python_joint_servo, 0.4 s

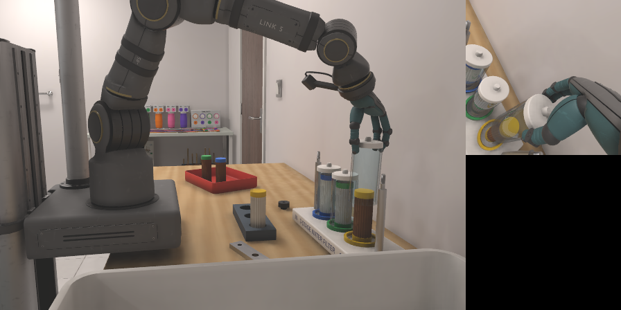R joints 57 26 39 90 14 43 -54, 536 -146 225, 0 0 -100, 94 34 0, 50, tips 13 8 105, 20 71 105, 5 70 105. Torso joints 582. Base. Camera 144 -812 328, 18 97 -16, 98 -19 0
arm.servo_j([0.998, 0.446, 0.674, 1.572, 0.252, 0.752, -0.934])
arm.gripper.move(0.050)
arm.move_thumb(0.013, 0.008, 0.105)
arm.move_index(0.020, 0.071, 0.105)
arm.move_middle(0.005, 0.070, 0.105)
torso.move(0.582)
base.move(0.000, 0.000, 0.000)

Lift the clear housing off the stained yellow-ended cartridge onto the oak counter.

arm.servo_j([1.188, 0.326, 0.739, 1.606, 0.392, 0.959, -1.180])
arm.gripper.move(0.035)
arm.move_thumb(0.014, 0.029, 0.102)
arm.move_index(0.019, 0.061, 0.105)
arm.move_middle(0.005, 0.058, 0.103)
